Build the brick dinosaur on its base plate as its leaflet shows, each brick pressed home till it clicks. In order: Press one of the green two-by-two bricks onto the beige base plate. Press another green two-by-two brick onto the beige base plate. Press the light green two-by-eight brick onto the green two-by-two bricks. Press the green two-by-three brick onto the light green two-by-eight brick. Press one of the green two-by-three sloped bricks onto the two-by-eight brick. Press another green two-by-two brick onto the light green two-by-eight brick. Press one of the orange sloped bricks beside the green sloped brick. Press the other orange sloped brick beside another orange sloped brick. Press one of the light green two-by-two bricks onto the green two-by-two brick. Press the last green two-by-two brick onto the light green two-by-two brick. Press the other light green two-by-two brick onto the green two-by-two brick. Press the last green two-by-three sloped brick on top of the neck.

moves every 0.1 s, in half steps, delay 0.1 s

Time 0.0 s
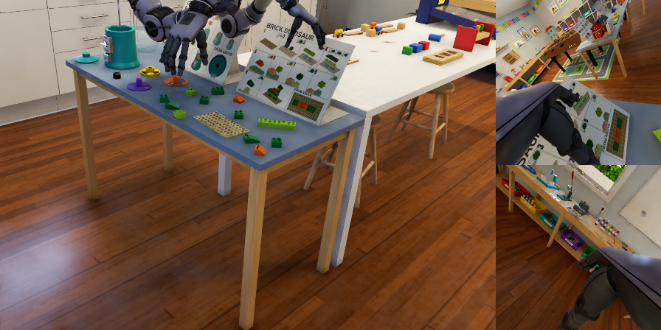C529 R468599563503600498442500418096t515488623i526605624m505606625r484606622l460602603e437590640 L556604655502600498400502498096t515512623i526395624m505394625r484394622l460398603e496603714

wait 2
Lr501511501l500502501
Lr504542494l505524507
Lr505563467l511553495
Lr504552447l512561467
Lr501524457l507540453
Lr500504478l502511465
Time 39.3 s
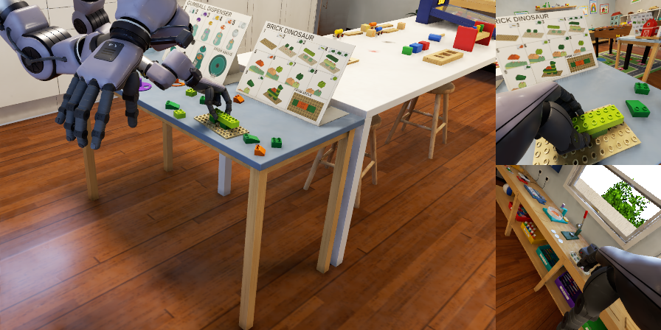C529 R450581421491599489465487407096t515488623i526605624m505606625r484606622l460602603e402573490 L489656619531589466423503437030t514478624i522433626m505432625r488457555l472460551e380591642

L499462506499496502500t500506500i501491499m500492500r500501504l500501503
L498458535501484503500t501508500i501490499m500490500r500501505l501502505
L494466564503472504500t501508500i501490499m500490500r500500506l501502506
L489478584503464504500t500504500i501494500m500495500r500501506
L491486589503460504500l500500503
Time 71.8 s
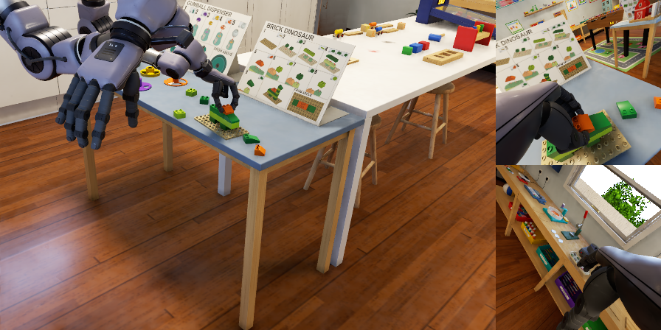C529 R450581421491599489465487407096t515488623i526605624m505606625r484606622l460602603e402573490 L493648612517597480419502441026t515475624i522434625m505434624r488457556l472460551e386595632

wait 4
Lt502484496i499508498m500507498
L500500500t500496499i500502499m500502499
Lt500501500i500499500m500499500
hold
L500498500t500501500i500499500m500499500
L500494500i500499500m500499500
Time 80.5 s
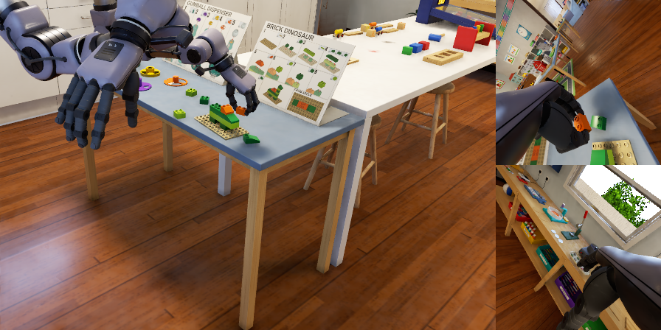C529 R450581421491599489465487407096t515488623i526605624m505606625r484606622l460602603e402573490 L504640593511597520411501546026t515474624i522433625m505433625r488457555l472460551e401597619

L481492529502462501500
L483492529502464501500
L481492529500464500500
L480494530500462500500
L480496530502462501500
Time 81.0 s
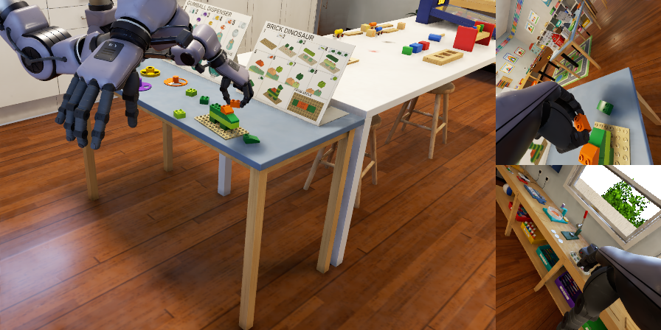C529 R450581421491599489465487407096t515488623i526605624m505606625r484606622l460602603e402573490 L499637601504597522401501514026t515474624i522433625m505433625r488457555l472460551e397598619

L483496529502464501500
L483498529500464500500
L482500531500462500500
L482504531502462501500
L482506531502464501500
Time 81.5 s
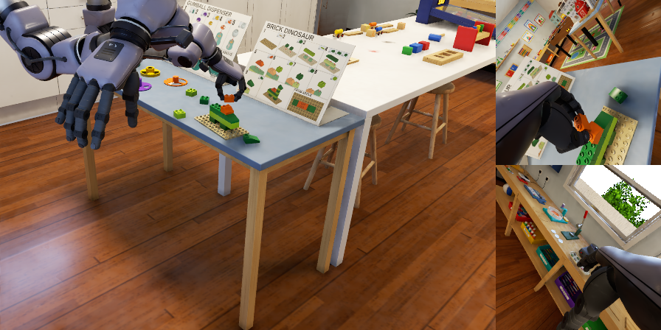C529 R450581421491599489465487407096t515488623i526605624m505606625r484606622l460602603e402573490 L494637609496598522402500479026t515474624i522433625m505433625r488457555l472460551e395598619

L483510529502464501500t504476492
L484516528502464501500
L488520519500466500500
L495522511500472500500
L498524504500482500500
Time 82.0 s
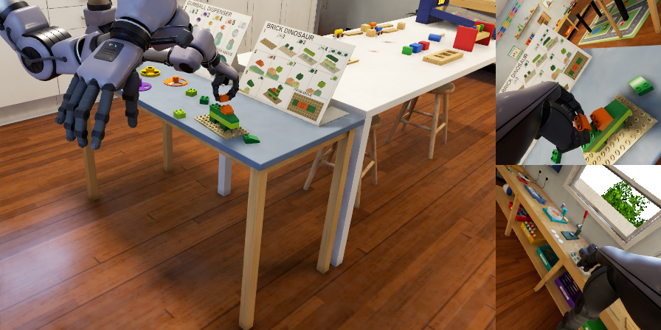C529 R450581421491599489465487407096t515488623i526605624m505606625r484606622l460602603e402573490 L489640617489597520415500448026t516474624i522433625m505434625r488457555l472460551e396598619

L500522500
L498516499
hold
L500502500
hold
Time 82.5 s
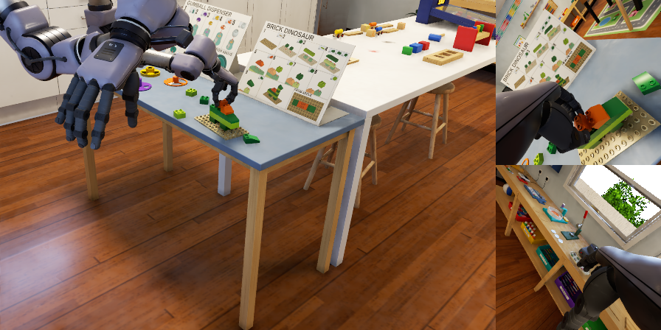C529 R450581421491599489465487407096t515488623i526605624m505606625r484606622l460602603e402573490 L489645617487597519419500441026t516474624i522433625m505434625r488457555l472460551e397598618

hold
hold
L501500498502500501500t502475492i499514496
L503502495503502504500
L504502491503504504500
L504504493501502503500
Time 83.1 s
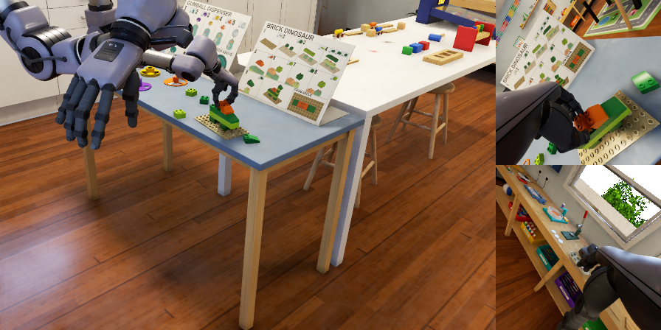C529 R450581421491599489465487407096t515488623i526605624m505606625r484606622l460602603e402573490 L489645616486597520418500442026t516474624i522433625m505434625r488457555l472460551e397598617

L502504496
L500504500
L500504500
L500506500
L500506500
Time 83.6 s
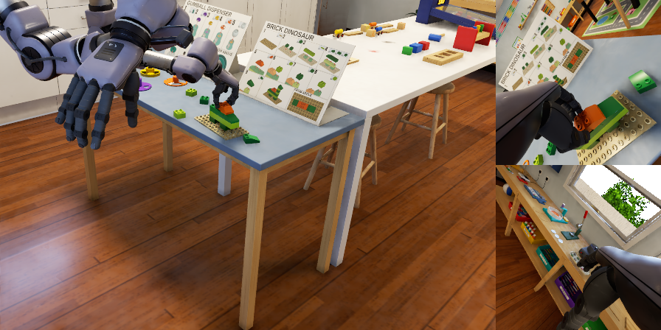C529 R450581421491599489465487407096t515488623i526605624m505606625r484606622l460602603e402573490 L490646616485597520418499443026t516474624i522433625m505434625r488457555l472460551e398598616

L500508500t501474491m500513495
L500512500
L499516502
L497518501
L497518501
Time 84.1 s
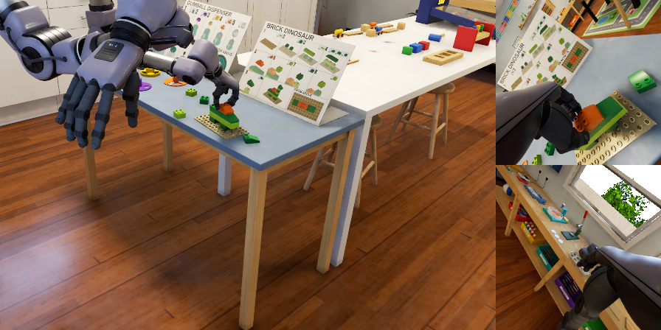C529 R450581421491599489465487407096t515488623i526605624m505606625r484606622l460602603e402573490 L490648616485597520418500442026t515475624i522435625m505435624r488457555l472460551e399598616

L496520500
L498500499500500500500
hold
hold
hold
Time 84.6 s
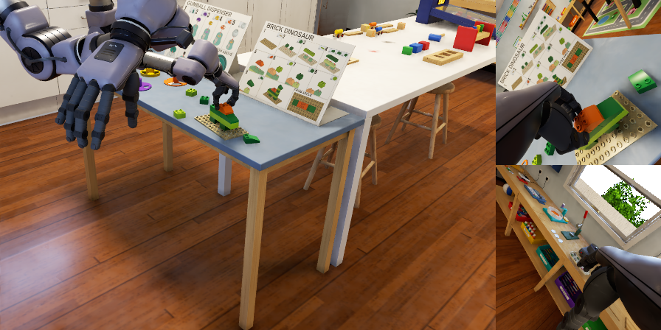C529 R450581421491599489465487407096t515488623i526605624m505606625r484606622l460602603e402573490 L490648616485597520419500442026t514476624i522435625m505435624r488457555l472460551e399598616

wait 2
Lt502480495i499509498m500508497
L500500500t501494499i500503499m500502499
Lt500501500i500499500m500499500
hold
L500500500t500501500i500499500m500499500
L500496500i500499500
L500480500t500503500i500497500m500497500
L494466504498500499500t500506500i501492500m500492500r500501503l500501503
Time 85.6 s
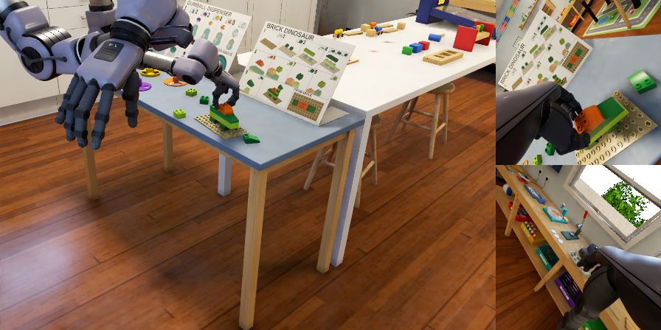C529 R450581421491599489465487407096t515488623i526605624m505606625r484606622l460602603e402573490 L490647616485597520418500442031t515478624i522432625m505432625r488457555l472460551e399598616

L468460515490502493500t500509500i501489500m500489500r500503506l500501504
L438464529482502487500i501490500m500490500r500502508l500501504
L416480543477502484500t500504500r500502506l500501505
L408496545475502483500r500500505
L409510544475504483500l500501504
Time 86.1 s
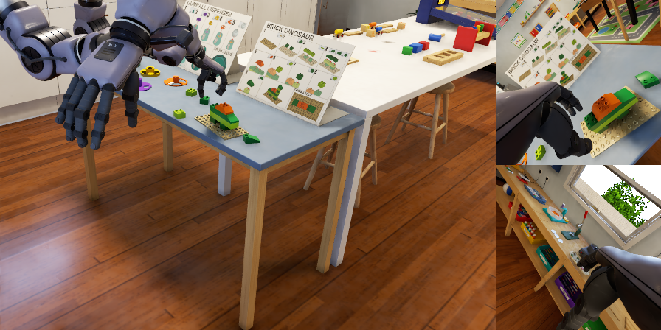C529 R450581421491599489465487407096t515488623i526605624m505606625r484606622l460602603e402573489 L477639622496600507417500444052t514487624i523420625m505420625r489460564l473462557e384596629

L411520543473504482500
L417536541472502484500
L423550537472502484500
L441560528477502484500t501499500
L461562519480502486500
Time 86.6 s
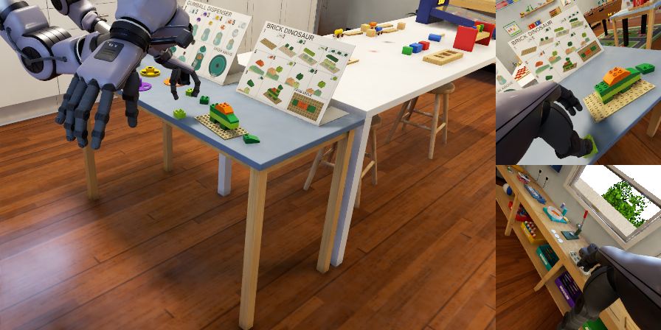C529 R450581421491599489465487407096t515488623i526605624m505606625r484606622l460602603e402573490 L455647632511598484416500446053t514487624i523420625m505420625r489460566l473462560e359577656

L479552510485502490500
L491534504491502496500
L499516502
hold
hold
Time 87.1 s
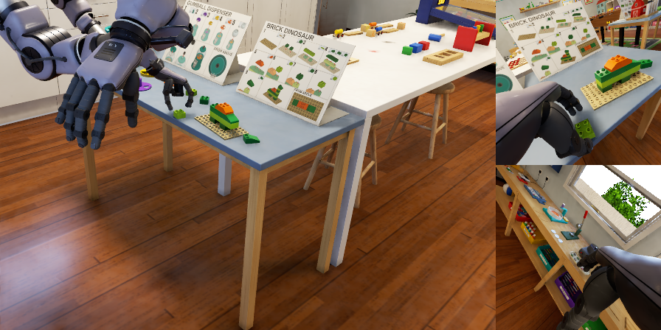C529 R450581421491599489465487407096t515488623i526605624m505606625r484606622l460602603e402573490 L452657633516595474415500447052t515487624i523420625m505420625r489460566l473462560e356573659

hold
L500512500t500496500i500503500m500503500
L500524500t500495500i500505500m500504500
L500528500499498502500m500504500
L500524500t500496500i500504500m500504500
L500516500t500496500i500504500m500504500
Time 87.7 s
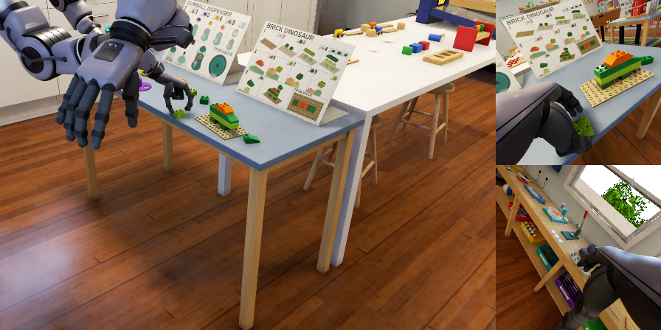C529 R450581421491599489465487407096t515488623i526605624m505606625r484606622l460602603e402573490 L452661633516595474416500446044t515483624i523424625m505423625r489460566l473462560e357575657

L499512502i500504500m500504500
Lt500497500i500504500m500504500
Lt500496500i500504500m500504500
Li500504500m500504500
Lt500496500i500504500m500504500
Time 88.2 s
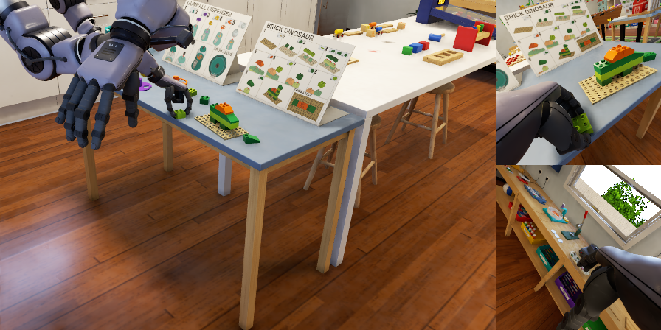C529 R450581421491599489465487407096t515488623i526605624m505606625r484606622l460602603e402573490 L452663633516595474416499446034t515478624i523430625m505429625r489460566l473462560e357576656

Lt500496500i500504500m500504500
L500496500t500501500i500499500
L500482500t500495499i500502500m500501500
L505466498t501484496i500506498m500505498r500500498l500500498
L523442494499498497500t502475492i499512497m500509496r500500497
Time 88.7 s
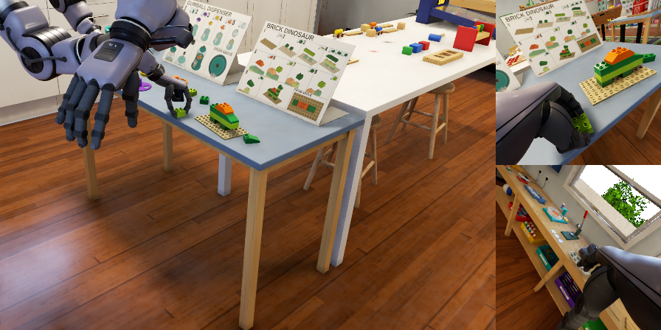C529 R450581421491599489465487407096t515488623i526605624m505606625r484606622l460602603e402573490 L452661633516595474416499446029t515476624i522432625m505432625r489460566l473462560e357576657

L544428489t502475492i499512496m500511495l500500497
L562430484500498500500i499513496m500512495r500500497
L575442480500498500500m500512496r500500497l500500498
L586454476501496498500l500500498
L590468476r500500497l500500498
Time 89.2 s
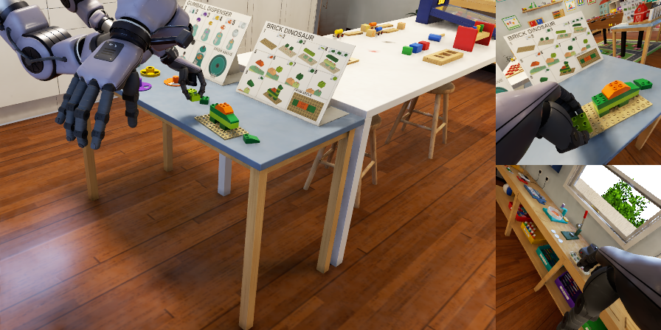C529 R450581421491599489465487407096t515488623i526605624m505606625r484606622l460602603e402573490 L466644629517595474417500445026t515474624i522433625m505433625r489460561l473462556e364575662

L585484478500498500500
L570500481500498500500r500499497l500499498
L538514490
L513520496
L500516500r500499499l500499498
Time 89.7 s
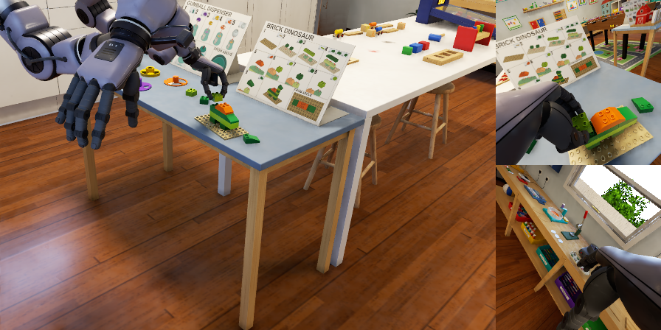C529 R450581421491599489465486407096t515488623i526605624m505606625r484606622l460602603e402573490 L483643625518595474418500443026t515474624i522433625m505433625r488459557l473461553e379585655

L499508502
L500502500
hold
hold
hold
L500502496503498499500
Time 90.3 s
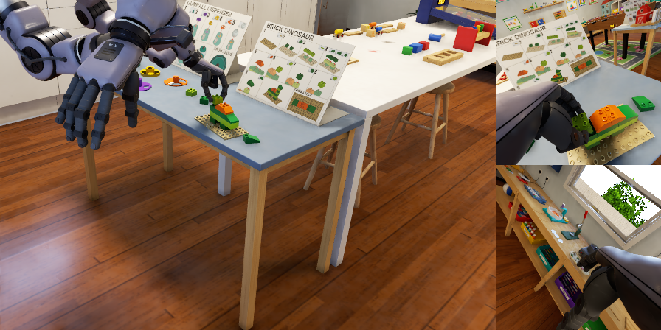C529 R450581421491599489465487407096t515488623i526605624m505606625r484606622l460602603e402573490 L483644625518595475418500443026t515474624i522433625m505433625r488458556l472460551e379586653

L502504492503496499500
L503506490502496501500t504476492r500499499l500499499
L502506496
L500504500
L499504502
